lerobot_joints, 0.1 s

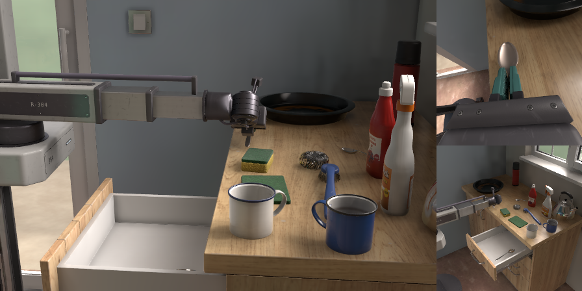R joints 6 112 113 61 -89 90, 690 98 957, 10 87 -49, 99 -11 0, 7. Torso joints 577. Base. Camera 662 -1426 1382, -4 95 -31, 100 4 0
{"j1.pos": 5.5, "j2.pos": 112.4, "j3.pos": 112.6, "j4.pos": 60.7, "j5.pos": -89.3, "j6.pos": 90.4, "grip.pos": 7, "t1.pos": 576.6, "forward.pos": 0.0, "left.pos": 0.0, "turn_left.pos": 0.0}

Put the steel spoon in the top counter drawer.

{"j1.pos": 7.2, "j2.pos": 97.5, "j3.pos": 97.7, "j4.pos": 61.0, "j5.pos": -86.0, "j6.pos": 92.3, "grip.pos": 0, "t1.pos": 576.6, "forward.pos": 0.0, "left.pos": 0.0, "turn_left.pos": 0.0}
